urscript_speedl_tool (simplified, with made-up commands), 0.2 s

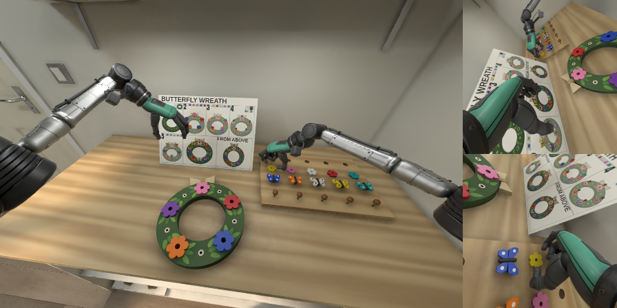R 165 444 464, 0 100 -1, -79 0 61, 25, tips 16 19 106, 17 75 107, 6 44 74, -10 40 66, -21 39 60. L -223 304 484, 0 100 0, -100 0 -9, 78, tips 15 0 124, 21 -93 125, 4 -93 125, -12 -93 122, -27 -91 108. Base. Head 3 32. Camera 481, 0 63 78, 100 1 0

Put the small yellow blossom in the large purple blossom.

right: speedl(in_tool([-0.005, -0.002, 0.073, -0.03, -0.03, -0.05]), a=5)
right: rq_move(192)
right: set_thumb([0.000, 0.011, 0.000])
right: set_index([0.000, -0.011, 0.000])
right: set_middle([0.000, 0.000, 0.000])
right: set_ring([0.000, 0.000, 0.000])
right: set_little([0.000, 0.000, 0.000])
left: speedl(in_tool([0.000, 0.000, 0.000, 0.00, 0.00, 0.00]), a=5)
left: rq_move(48)
left: set_thumb([0.000, 0.000, 0.000])
left: set_index([0.000, 0.000, 0.000])
left: set_middle([0.000, 0.000, 0.000])
left: set_ring([0.000, 0.000, 0.000])
left: set_little([0.000, 0.000, 0.000])
set_base([0.000, 0.000, 0.00])
set_head([0.00, 0.00])
